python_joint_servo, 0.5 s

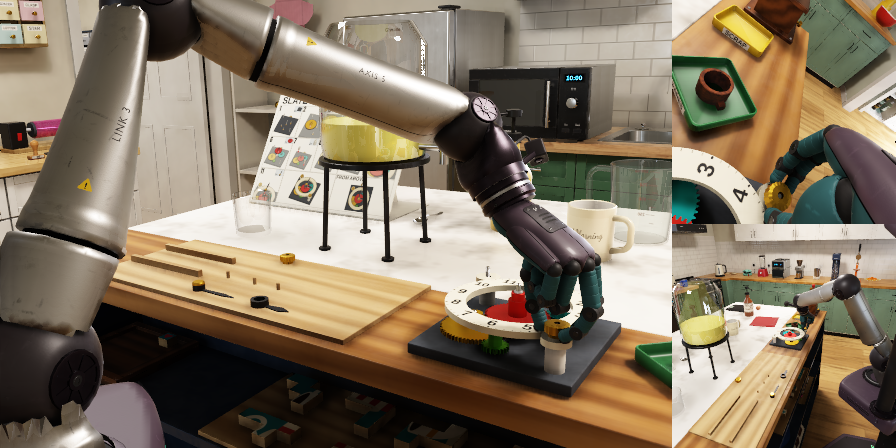R joints -48 33 -47 90 -13 54 78, 578 32 71, 0 1 -100, 46 -89 -1, 19, tips 15 29 124, 24 63 125, 6 62 125, -10 43 56, -22 42 51. Torso joints 613. Base. Camera 187 -543 359, 24 94 -25, 97 -26 -3
arm.servo_j([-0.845, 0.583, -0.825, 1.572, -0.224, 0.936, 1.366])
arm.gripper.move(0.019)
arm.move_thumb(0.015, 0.029, 0.124)
arm.move_index(0.024, 0.063, 0.125)
arm.move_middle(0.006, 0.062, 0.125)
arm.move_ring(-0.010, 0.043, 0.056)
arm.move_little(-0.022, 0.042, 0.051)
torso.move(0.613)
base.move(0.000, 0.000, 0.000)

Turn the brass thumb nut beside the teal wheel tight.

arm.servo_j([-0.657, 0.931, -0.902, 1.056, 0.114, 1.727, 2.031])
arm.gripper.move(0.004)
arm.move_thumb(0.019, 0.043, 0.120)
arm.move_index(0.023, 0.059, 0.123)
arm.move_middle(0.006, 0.056, 0.123)
arm.move_ring(-0.011, 0.042, 0.056)
arm.move_little(-0.021, 0.041, 0.051)
